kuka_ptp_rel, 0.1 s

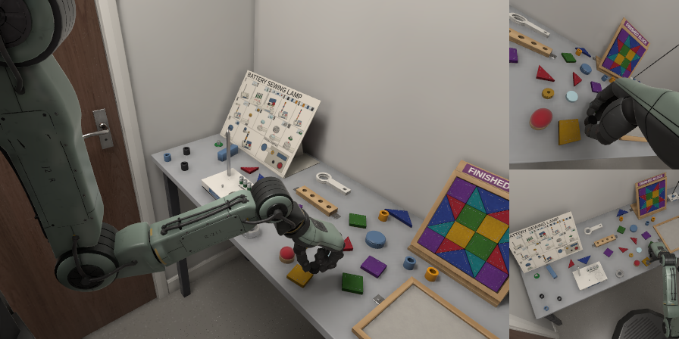R joints 36 -6 114 0 -71 0, 455 -254 70, 0 -1 -100, 81 -59 1, 17, tips 19 37 148, 31 73 150, 8 73 150, -13 51 68. Torso joints 785. Base. Camera -83 -489 704, 66 52 -54, 63 -78 2

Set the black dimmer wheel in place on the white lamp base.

PTP_REL {A1 -4.22, A2 -0.67, A3 1.57, A4 -1.63, A5 -1.10, A6 2.54}
GRIP(2.0)
